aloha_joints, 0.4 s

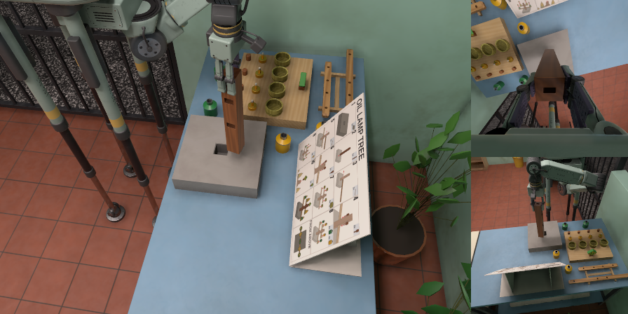R joints -25 120 61 102 53 108 -76, 534 -238 377, 1 0 -100, -27 -96 0, 39. Torso joints 618. Base. Camera 681 -918 1033, -12 57 -82, 99 16 -4
[-0.436, 2.098, 1.058, 1.786, 0.922, 1.879, -1.326, 0.33, 0.618, 0.000, 0.000, 0.000]

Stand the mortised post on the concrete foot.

[-0.509, 2.086, 0.992, 1.952, 0.852, 1.831, -1.682, 0.26, 0.619, 0.000, 0.000, 0.000]
